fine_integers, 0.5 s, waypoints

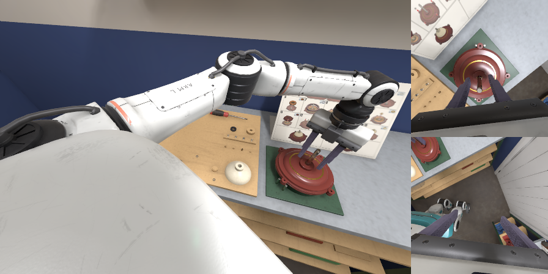R 272 -379 430, 0 0 -100, 0 -100 0, 128. L 593 58 105, 0 0 -100, -3 -100 0, 54. Base. Head 49 46. Camera 123 61 527, 45 53 -72, 76 -65 0
27239,-37938,42971,-31413,-16,-3,12800,59334,5804,10467,-31408,470,-19,5377,0,0,0,8599,8009

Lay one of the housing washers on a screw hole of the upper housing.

27232,-37967,43048,-31415,-15,-8,12800,55775,9168,18840,-31369,-1415,-2,4777,36,-4,-2,8578,8006
